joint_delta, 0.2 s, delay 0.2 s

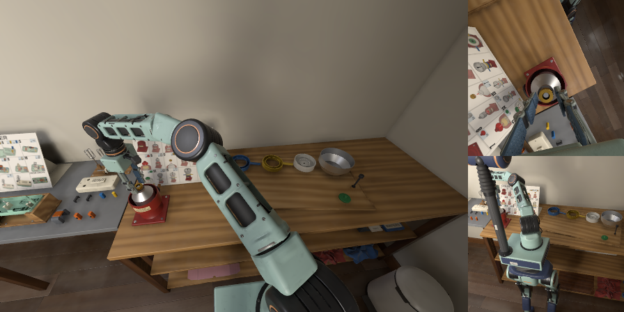R joints -27 65 52 51 -46 80 -12, 486 480 202, 0 0 -100, -98 22 0, 43. Torso joints 417. Base. Camera 3 127 760, 74 -8 -67, -11 -99 0

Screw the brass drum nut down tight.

R516518555505448514008500 B500500500
